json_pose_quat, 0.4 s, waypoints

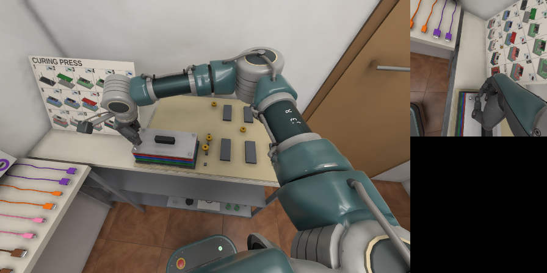R 495 115 108, -26 -19 -95, 76 57 -32, 3, tips 17 34 106, 18 59 108, 6 44 68, -10 41 61, -22 40 55. Base. Head -17 53. Camera 125 -23 571, 57 -17 -80, -29 -96 0
{"arm": {"position": [0.495, 0.115, 0.108], "rotation": [0.074, -0.443, -0.882, 0.142], "gripper": 0.003, "thumb": [0.017, 0.034, 0.106], "index": [0.018, 0.059, 0.108], "middle": [0.006, 0.044, 0.068], "ring": [-0.010, 0.041, 0.061], "little": [-0.022, 0.040, 0.055]}, "base": [0.000, 0.000, 0.000], "head": [-0.299, 0.931]}

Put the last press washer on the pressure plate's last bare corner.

{"arm": {"position": [0.490, 0.120, 0.102], "gripper": 0.000, "thumb": [0.017, 0.035, 0.105], "index": [0.018, 0.057, 0.107], "middle": [0.006, 0.044, 0.067], "ring": [-0.010, 0.040, 0.060], "little": [-0.021, 0.040, 0.055]}, "head": [-0.297, 0.931]}
